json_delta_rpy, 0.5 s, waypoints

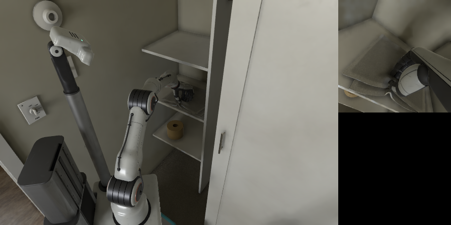R 409 729 880, 4 4 -100, 73 68 6, 17, tips 22 51 175, 29 89 177, 5 90 177, -18 86 173, -39 89 155. Camera 206 -502 1798, 7 77 -64, 99 -13 -4

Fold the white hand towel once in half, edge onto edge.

{"arm": {"position": {"x": -19.8, "y": 4.9, "z": 18.3}, "rotation": {"roll": -1.6, "pitch": -3.6, "yaw": 5.6}, "grip": 0.27, "thumb": {"thumb_x": -0.1, "thumb_y": -13.8, "thumb_z": 1.8}, "index": {"index_x": 0.0, "index_y": 6.1, "index_z": 1.1}, "middle": {"middle_x": 0.0, "middle_y": 6.4, "middle_z": 0.3}, "ring": {"ring_x": 0.0, "ring_y": 10.2, "ring_z": 0.0}, "little": {"little_x": 0.0, "little_y": 10.2, "little_z": 0.0}}}
